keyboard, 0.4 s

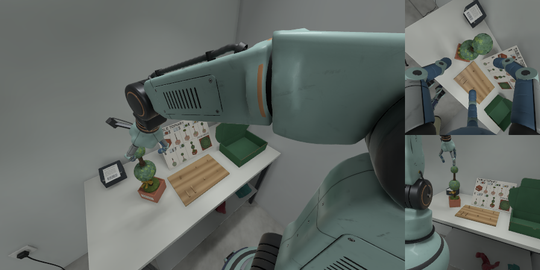R -202 329 347, -39 87 32, 50 -10 86, 87, tips 0 -52 147, 45 26 146, -45 26 146. Base. Camera 747, 0 62 79, 100 0 0

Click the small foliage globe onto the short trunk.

esc
